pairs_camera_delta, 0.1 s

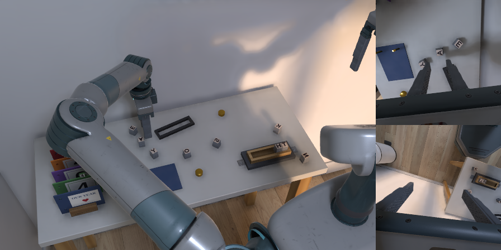R 544 -194 1178, 1 66 75, -90 33 -27, 128. L -136 13 1317, 2 66 75, -27 -72 64, 41. Base. Camera 1083, -1 -66 -76

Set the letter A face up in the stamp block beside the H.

R: position x=+0 y=+0 z=+0 | L: position x=-18 y=+12 z=+17 rotation rx=+0.2 ry=-0.2 rz=+0.3 | base forward=+0 left=+0 turn_left=+0.0
